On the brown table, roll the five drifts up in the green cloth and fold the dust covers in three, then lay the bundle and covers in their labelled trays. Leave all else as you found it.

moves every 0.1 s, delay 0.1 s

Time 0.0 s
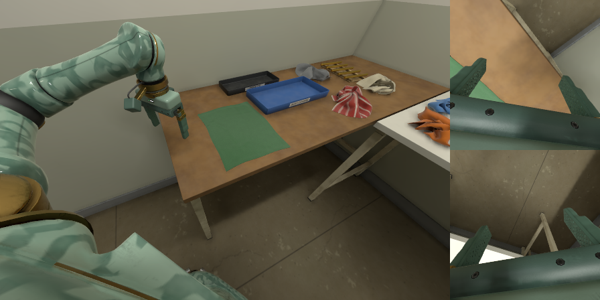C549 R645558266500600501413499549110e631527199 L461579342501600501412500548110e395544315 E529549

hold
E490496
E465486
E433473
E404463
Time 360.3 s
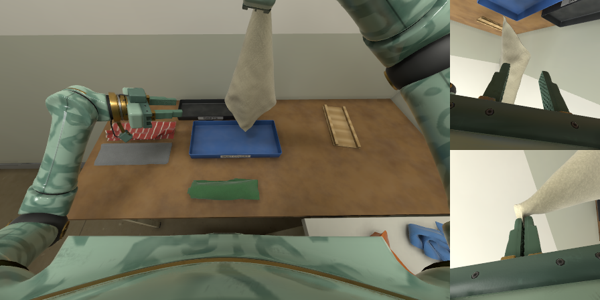C558 R519519361505546589484588455002e580529310 L469577339582538543453500588045e398595259 E500558

hold
hold
hold
hold
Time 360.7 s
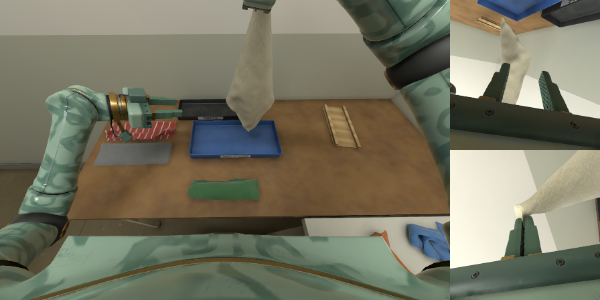C558 R519519361505546589484588455002e580529310 L469577339582538543453500588045e398595259 E500558

hold
hold
hold
hold
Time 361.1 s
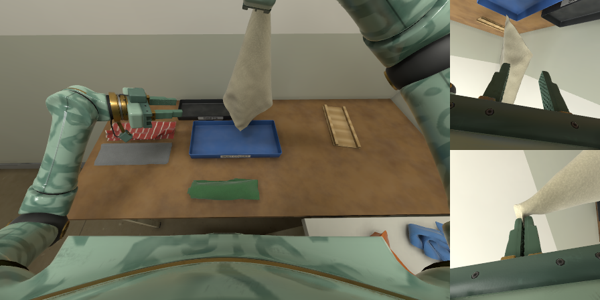C558 R519519361505546589484588455002e580529310 L469577339582538543453500588045e398595259 E500558

hold
hold
hold
hold
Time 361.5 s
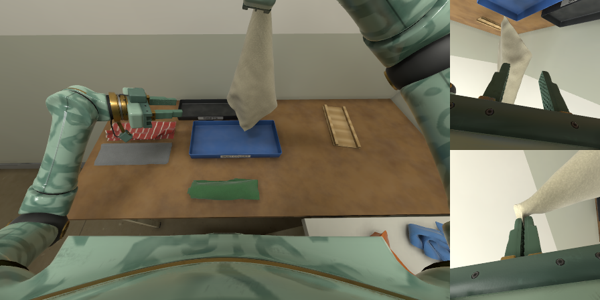C558 R519519361505546589484588455002e580529310 L469577339582538543453500588045e398595259 E500558

hold
hold
hold
hold
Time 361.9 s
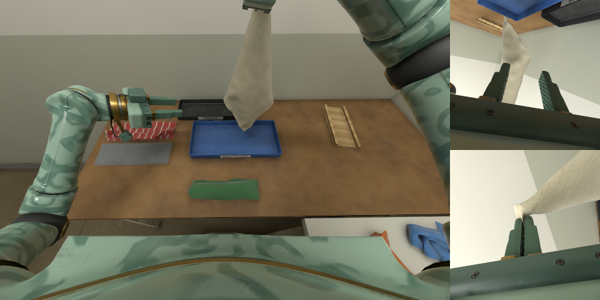C558 R519519361505546589484588455002e580529310 L469577339582538543453500588045e398595259 E500558

hold
hold
hold
hold
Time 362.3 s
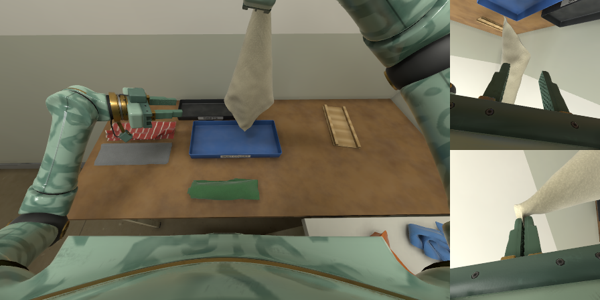C558 R519519361505546589484588455002e580529310 L469577339582538543453500588045e398595259 E500558

hold
hold
hold
hold
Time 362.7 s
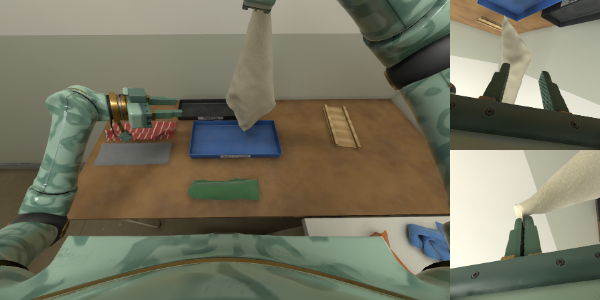C558 R519519361505546589484588455002e580529310 L469577339582538543453500588045e398595259 E500558

hold
hold
hold
hold
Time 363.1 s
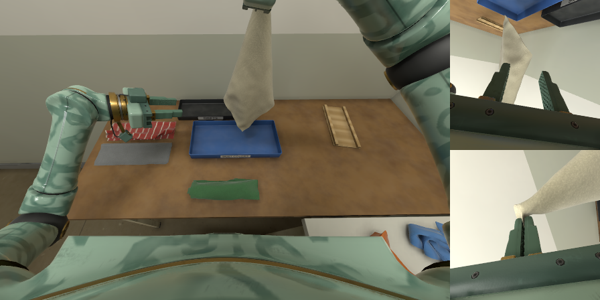C558 R519519361505546589484588455002e580529310 L469577339582538543453500588045e398595259 E500558

hold
hold
hold
hold
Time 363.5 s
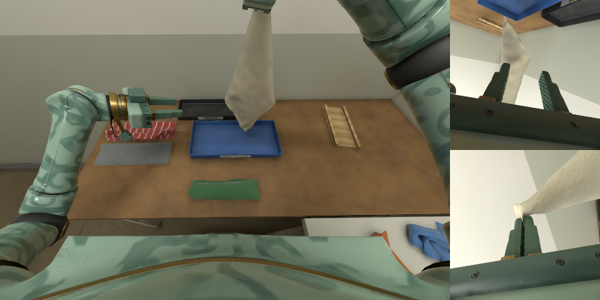C558 R519519361505546589484588455002e580529310 L469577339582538543453500588045e398595259 E500558

hold
R500500500500499500500
R500500499500497500500
R500499499500495500500
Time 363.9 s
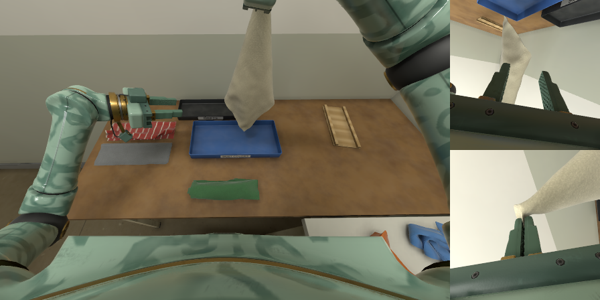C558 R519520361504546589484588455002e580529310 L469577339582538543453500588045e398595259 E500558

R501499499500492500500
R500500498500489500500
R500500498500487500500
R501499498500485501500
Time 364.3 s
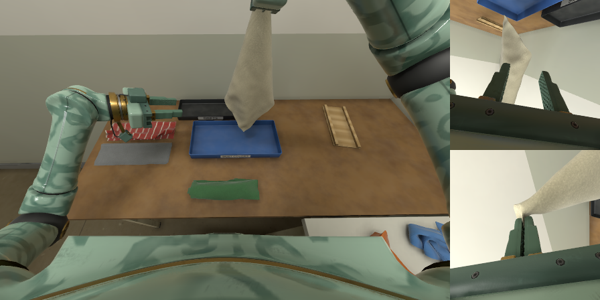C558 R519520361492546588491588453002e583533309 L469577339582538543453500588045e398595259 E500558

R501500497500483501500
R500500497500482500500e514519494
R500499497500482500500
R500499497500482500500
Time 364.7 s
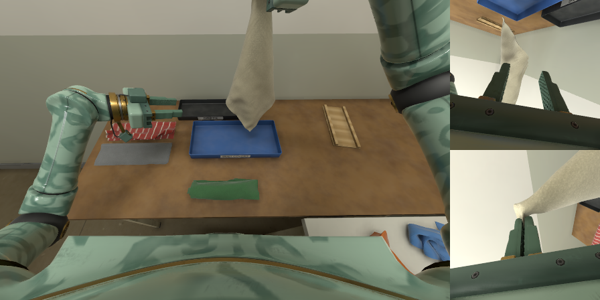C558 R519520360469546583503588452002e590540307 L469577339582538543453500588045e398595259 E500558

R501500497500482500500
R501500497500482500500
R500499497500483500500
R500499497500483500500
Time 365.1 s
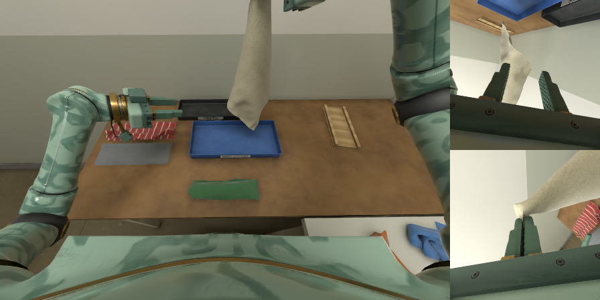C558 R520520359448546572516588455002e595546304 L469577339582538543453500588045e398595259 E500558

R500499497500482500500
R501500497500482500500
R501500497500482500500
R500499497500482500500e496506501
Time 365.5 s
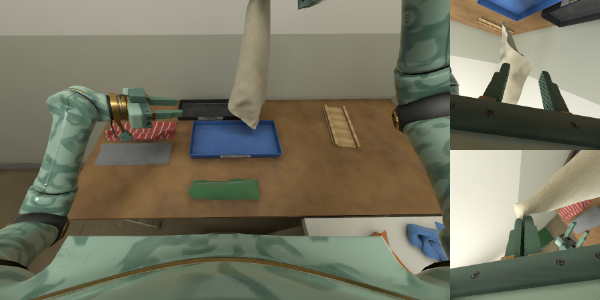C558 R520519358431546555527588461002e597549303 L469577339582538543453500588045e398595259 E500558

R500499496500483500500
R500499497500483500500
R500499497500482500500
R500499496500482500500
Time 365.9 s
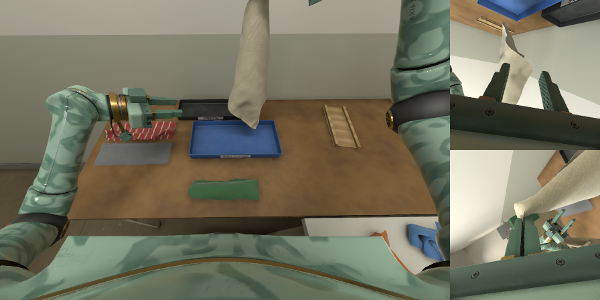C558 R520519357419546535537588469002e596550303 L469577339582538543453500588045e398595259 E500558

R500499497500483500500
R501499497500483500500
R501499497500483500500
R501499497500484500500
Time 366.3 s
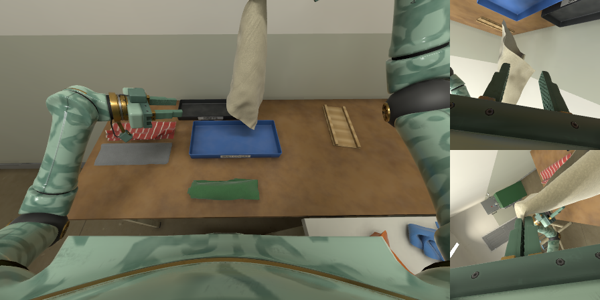C558 R521519355412546512544588480002e592547305 L469577339582538543453500588045e398595259 E500558

R500499497500486500500
R500500497500489500500
R501499498500491500500
R501499498500494500500
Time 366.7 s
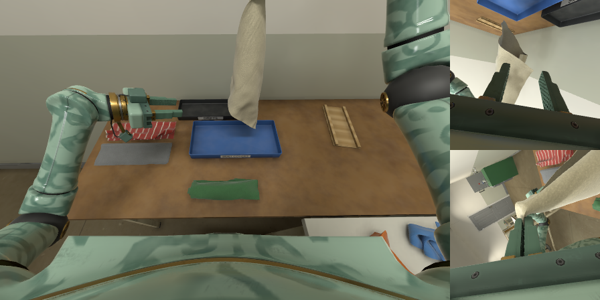C558 R521519354411546494546588490002e588543307 L469577339582538543453500588045e398595259 E500558

R500500499500497500500
R500500499500498500500
hold
hold
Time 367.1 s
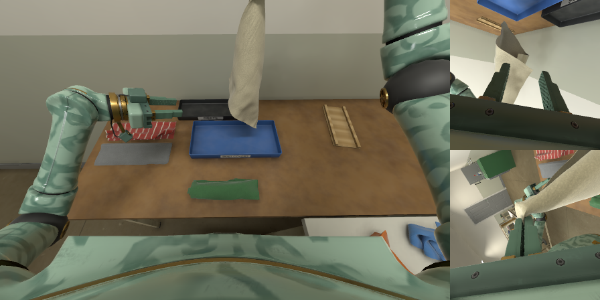C558 R521519354412546489547588492002e587541308 L469577339582538543453500588045e398595259 E500558

hold
hold
hold
hold
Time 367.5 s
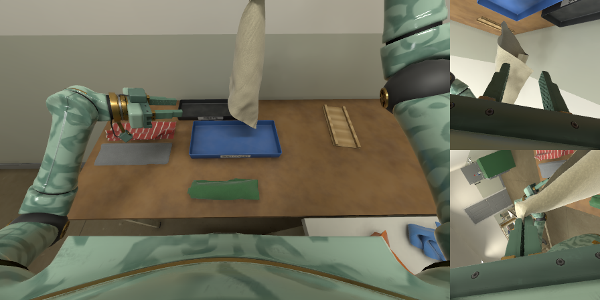C558 R521519354412546489547588492002e587541308 L469577339582538543453500588045e398595259 E500558

hold
hold
hold
hold
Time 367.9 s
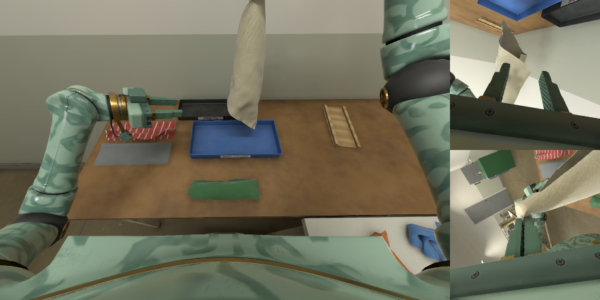C558 R521519354412546489547588492002e587541308 L469577339582538543453500588045e398595259 E500558

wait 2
R500500499501499499500
R500500499502498499500
R500500499503497499500
R500501499504496498500 L500500500500501500500
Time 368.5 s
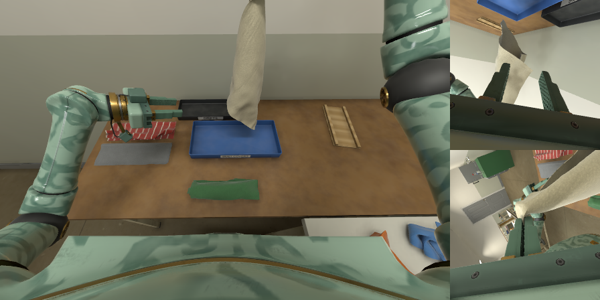C558 R521519354412547489548588494002e587540308 L469577339582538543453500588045e398595259 E500558

R500501498506494496500 L500501500500502500500
R500501497508493496500 L500501500
R500502497509492495500 L500501500500502500500e504502501
R500503497510490495500 L500501500e504502501
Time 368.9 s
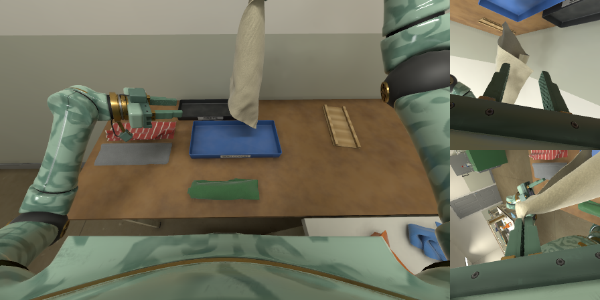C558 R521520354416552486552585505002e585538309 L469578339583538542455500589045e398594259 E500558

R500503497511490495500 L499501500500502500500
R500503497510490495500 L499501500500502500500
R500502497510490494500 L500500501501502500500
R500502498510490494500 L500501500501502500500
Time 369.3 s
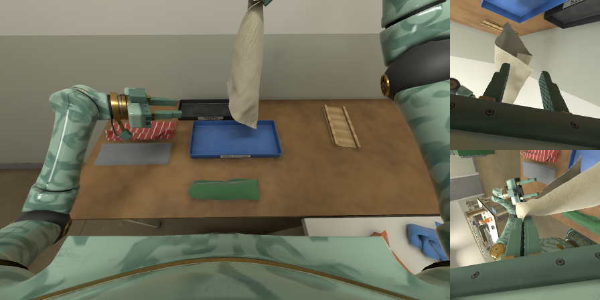C558 R521521353422561483556579527002e582534309 L468578340584538539458500591045e399595260 E500558

R500502498510490495500 L500501500500502500500
R500503498510490495500 L499501500500502500500
R501503497510490495500 L500501500500502500500
R501502498511490495500e501491499 L500501500500502500500
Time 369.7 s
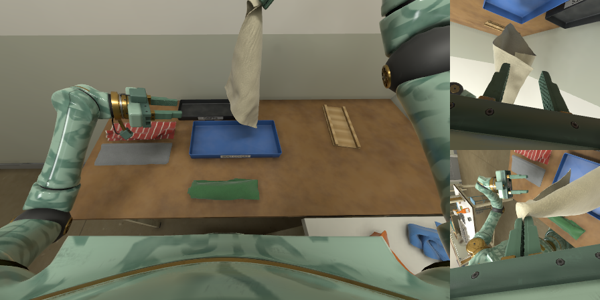C558 R521523352431570481556568547002e580530310 L468579340585537537461499592045e399594261 E500558

R501502498511490495500 L499501500500502500500
R501502498510491495500e502490499 L499501500500502500500
R500502498510491495500 L500501501500502500500
R501502498510490495500e501491499 L500501501500502500500
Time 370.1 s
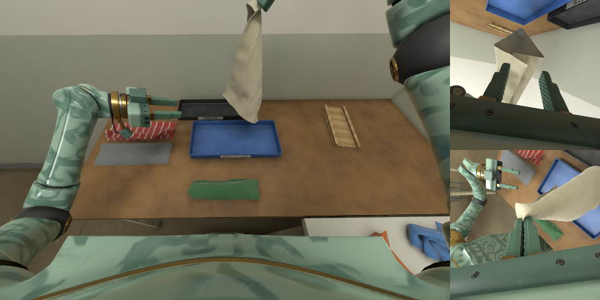C558 R521524351439578484553555565002e580526309 L468580340586537534464500593045e399594261 E500558

R501503499510490494500e502490498 L500501500500503500500
R500502499510490494500 L499501500
R500501499510490495500e499496499 L499501500500502500500
R500502499510490495500e501494499 L500501500500502500500
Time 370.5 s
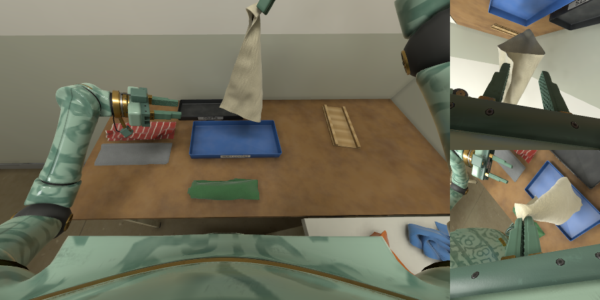C558 R521525351449585488546539580002e580523309 L468581341587538531467500594045e399594263 E500558

R501502499510490495500 L500501500500502500500
R501502499510491495500e502497499 L500501500500502500500
R500502499510490495500 L499501500500502500500
R500501499510490495500e503497498 L499501500500502500500
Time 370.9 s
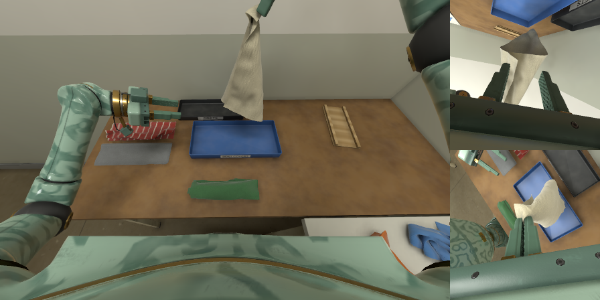C558 R521527351457590494535523591002e580521309 L468581341588537528470500595045e399593264 E500558

R500501499509491495500 L500501500500502500500
R501501499508492496500 L500501500500502500500
R500501499507493497500
R500501500506495497500 L500500500500501500500
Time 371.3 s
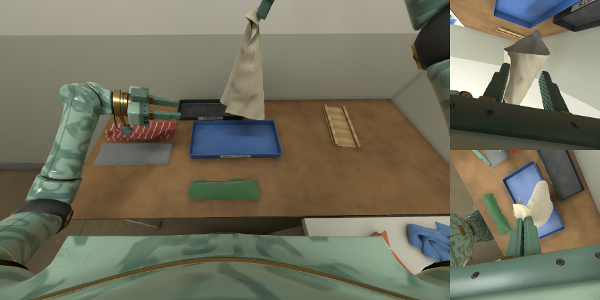C558 R521527350464593502523507597002e581520308 L468582341589537525473500596045e399593265 E500558

R500500499503497498500 L500500500
R500500499502498499500
hold
hold
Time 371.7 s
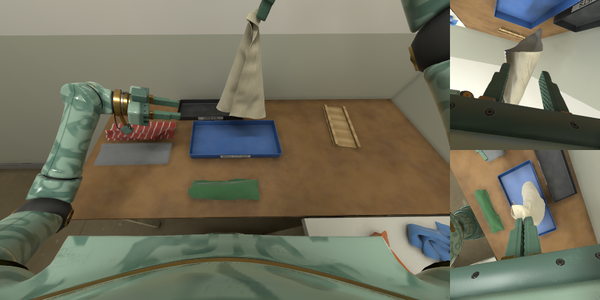C558 R521528350467594506518500598002e581521309 L467582341589537524474500597045e399592265 E500558

hold
hold
hold
hold
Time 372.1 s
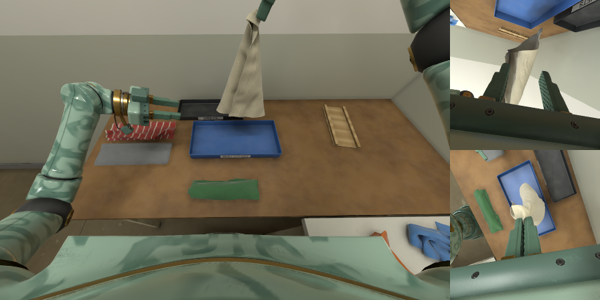C558 R521528350467594506518500598002e581521309 L467582341589537524474500597045e399593265 E500558

hold
hold
hold
hold
